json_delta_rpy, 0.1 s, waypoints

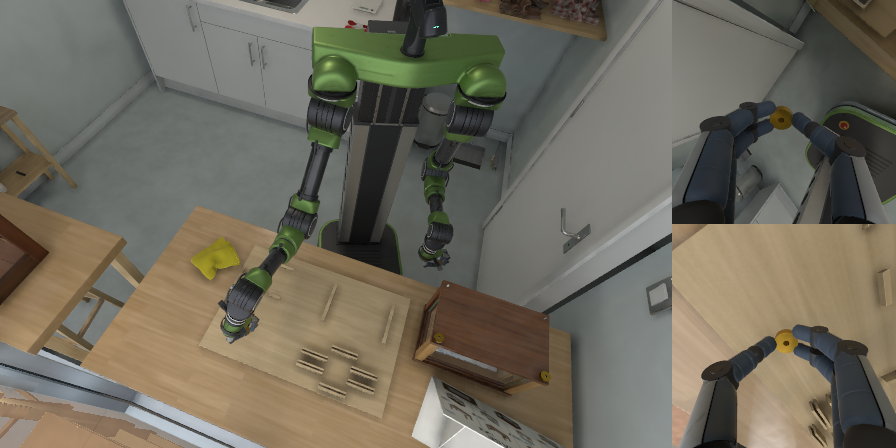R 632 -488 887, -10 6 -99, -71 69 11, 17, tips 0 -17 145, 12 17 146, -12 17 146. L 327 243 774, -5 54 -84, 21 -82 -54, 17, tips 0 16 145, 12 -17 146, -12 -18 147. Base. Camera 973 -274 2038, -55 7 -83, 3 100 6

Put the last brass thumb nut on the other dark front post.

{"right": {"position": {"x": 2.1, "y": 80.0, "z": 0.0}, "rotation": {"roll": 1.3, "pitch": 2.8, "yaw": 5.7}, "grip": 0.01, "thumb": {"thumb_x": 0.0, "thumb_y": 9.3, "thumb_z": -3.6}, "index": {"index_x": 0.0, "index_y": -7.1, "index_z": -2.4}, "middle": {"middle_x": 0.0, "middle_y": -8.5, "middle_z": -3.0}}, "left": {"position": {"x": 9.3, "y": -0.4, "z": 4.1}, "rotation": {"roll": 0.7, "pitch": -0.6, "yaw": 1.0}, "grip": 0.02, "thumb": {"thumb_x": 0.0, "thumb_y": -7.4, "thumb_z": -2.6}, "index": {"index_x": 0.0, "index_y": 5.8, "index_z": -1.8}, "middle": {"middle_x": 0.0, "middle_y": 6.1, "middle_z": -2.4}}, "base": {"forward": 0.1, "left": 0.0, "turn_left": 0.0}}
